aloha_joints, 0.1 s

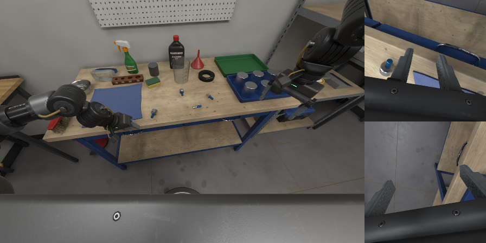R joints 136 49 -128 121 -75 24 -149, 440 -360 1118, 0 0 -100, 82 57 0, 110. L joints 70 57 -78 128 -67 -21 159, 458 250 934, 30 -32 -90, -5 93 -35, 40. Torso joints 775. Base. Head 0 54. Camera 123 0 1461, 58 0 -81, 0 -100 0
[1.216, 0.996, -1.365, 2.240, -1.165, -0.365, 2.776, 0.37, 2.378, 0.850, -2.233, 2.114, -1.302, 0.419, -2.600, 1.00, 0.775, 0.000, 0.000, 0.000, -0.001, 0.951]

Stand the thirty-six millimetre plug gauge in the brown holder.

[1.365, 0.851, -1.530, 2.240, -1.181, -0.467, 2.807, 0.37, 2.376, 0.851, -2.233, 2.115, -1.300, 0.416, -2.599, 1.00, 0.776, 0.000, 0.000, 0.000, 0.002, 0.951]
